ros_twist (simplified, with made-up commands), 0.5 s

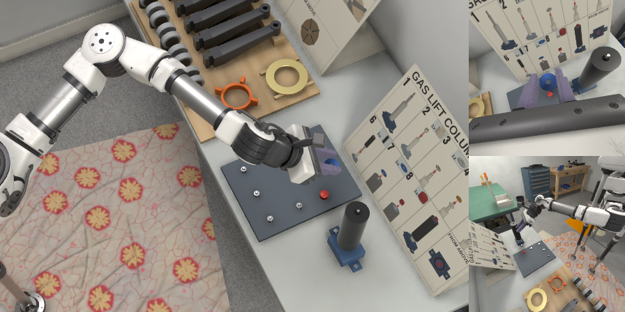R 847 -316 243, 69 -29 -67, -39 -92 0, 28. Base. Camera 285 -809 1682, 25 38 -89, 82 -57 -1

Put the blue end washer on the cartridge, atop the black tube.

twist: {linear: {x: -0.029, y: -0.189, z: 0.023}, angular: {x: 0.00, y: 0.00, z: -0.38}}
gripper: {position: 0.000}
cmd_vel: {linear: {x: 0.000, y: 0.000}, angular: {z: 0.000}}
